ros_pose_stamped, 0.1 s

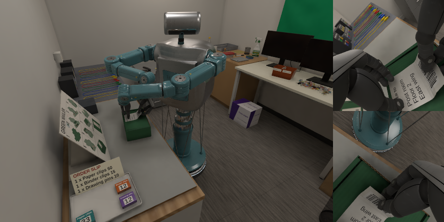R 412 -85 909, 55 -41 -72, -52 51 -69, 0, tips 16 39 124, 22 49 125, 4 50 125. L 476 -137 910, 0 0 -100, 49 87 0, 36, tips 15 -21 124, 21 -72 125, 4 -73 125. Base. Camera 1080 555 1493, -70 -47 -54, -55 84 -1
right_pose: {position: {x: 0.4120, y: -0.0845, z: 0.9093}, orientation: {x: -0.377, y: 0.849, z: -0.324, w: 0.181}}
right_gripper: {position: 0.0000}
right_thumb: {thumb_x: 0.0155, thumb_y: 0.0391, thumb_z: 0.1242}
right_index: {index_x: 0.0222, index_y: 0.0485, index_z: 0.1251}
right_middle: {middle_x: 0.0042, middle_y: 0.0505, middle_z: 0.1250}
left_pose: {position: {x: 0.4761, y: -0.1370, z: 0.9103}, orientation: {x: -0.251, y: -0.968, z: -0.001, w: 0.002}}
left_gripper: {position: 0.0364}
left_thumb: {thumb_x: 0.0150, thumb_y: -0.0209, thumb_z: 0.1243}
left_index: {index_x: 0.0211, index_y: -0.0718, index_z: 0.1250}
left_middle: {middle_x: 0.0039, middle_y: -0.0727, middle_z: 0.1252}
base: {forward: 0.0000, left: 0.0000, turn_left: 0.000}

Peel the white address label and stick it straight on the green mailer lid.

right_pose: {position: {x: 0.4116, y: -0.0844, z: 0.9093}, orientation: {x: -0.378, y: 0.849, z: -0.323, w: 0.180}}
right_thumb: {thumb_x: 0.0174, thumb_y: 0.0561, thumb_z: 0.1175}
right_index: {index_x: 0.0200, index_y: 0.0382, index_z: 0.1209}
right_middle: {middle_x: 0.0041, middle_y: 0.0457, middle_z: 0.1229}
left_pose: {position: {x: 0.4762, y: -0.1370, z: 0.9023}, orientation: {x: -0.251, y: -0.968, z: 0.000, w: 0.002}}
left_gripper: {position: 0.0359}
left_thumb: {thumb_x: 0.0151, thumb_y: -0.0211, thumb_z: 0.1250}
left_middle: {middle_x: 0.0039, middle_y: -0.0728, middle_z: 0.1251}
base: {forward: 0.0000, left: 0.0001, turn_left: 0.000}
